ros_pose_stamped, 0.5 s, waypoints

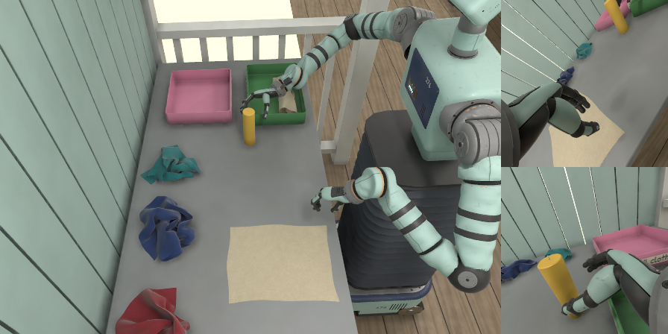R 521 -246 103, 38 78 -50, 90 -44 0, 72, tips 12 -3 104, 18 81 106, 3 82 105. L 330 177 108, 8 -2 -100, -96 28 -9, 29, tips 12 -19 105, 18 -60 105, 3 -60 106. Base. Camera 558 822 1067, -1 -65 -76, -100 4 -2
right_pose: {position: {x: 0.5212, y: -0.2457, z: 0.1033}, orientation: {x: -0.735, y: -0.458, z: -0.423, w: 0.265}}
right_gripper: {position: 0.0723}
right_thumb: {thumb_x: 0.0123, thumb_y: -0.0033, thumb_z: 0.1045}
right_index: {index_x: 0.0178, index_y: 0.0814, index_z: 0.1055}
right_middle: {middle_x: 0.0033, middle_y: 0.0817, middle_z: 0.1052}
left_pose: {position: {x: 0.3305, y: 0.1774, z: 0.1080}, orientation: {x: -0.599, y: 0.799, z: -0.034, w: 0.025}}
left_gripper: {position: 0.0286}
left_thumb: {thumb_x: 0.0124, thumb_y: -0.0186, thumb_z: 0.1047}
left_index: {index_x: 0.0175, index_y: -0.0598, index_z: 0.1054}
left_middle: {middle_x: 0.0034, middle_y: -0.0599, middle_z: 0.1056}
base: {forward: 0.0000, left: 0.0000, turn_left: 0.000}

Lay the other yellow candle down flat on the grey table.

right_pose: {position: {x: 0.5405, y: -0.2075, z: 0.0783}, orientation: {x: -0.736, y: -0.458, z: -0.423, w: 0.265}}
right_gripper: {position: 0.0720}
right_thumb: {thumb_x: 0.0124, thumb_y: -0.0033, thumb_z: 0.1045}
right_index: {index_x: 0.0178, index_y: 0.0818, index_z: 0.1055}
right_middle: {middle_x: 0.0034, middle_y: 0.0819, middle_z: 0.1053}
left_pose: {position: {x: 0.3306, y: 0.1776, z: 0.1079}, orientation: {x: -0.600, y: 0.799, z: -0.035, w: 0.025}}
left_gripper: {position: 0.0285}
left_thumb: {thumb_x: 0.0125, thumb_y: -0.0190, thumb_z: 0.1042}
left_index: {index_x: 0.0175, index_y: -0.0598, index_z: 0.1053}
left_middle: {middle_x: 0.0033, middle_y: -0.0600, middle_z: 0.1057}
